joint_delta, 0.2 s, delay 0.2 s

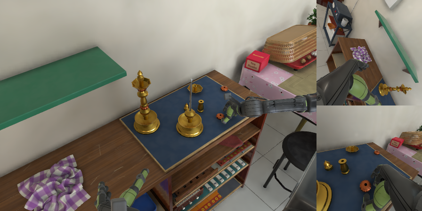R joints 28 59 -46 120 15 -84 124, 484 -325 25, 44 21 -87, 43 -90 0, 32, tips 15 15 108, 16 79 109, 6 43 75, -10 40 66, -22 39 60. L joints -11 67 46 140 -106 70 -55, 407 302 332, 61 -76 -24, -64 -65 41, 96, tips 15 12 123, 21 -106 124, 4 -106 125, -13 -107 122, -28 -104 102. Torso joints 378. Base. Camera 110 454 841, 54 -52 -66, -73 -68 -6

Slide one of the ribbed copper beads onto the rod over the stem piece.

R514469472456477518503491t501505499i501491499m500500500r500500500l500500500 L500500499500499499500500 B500500500
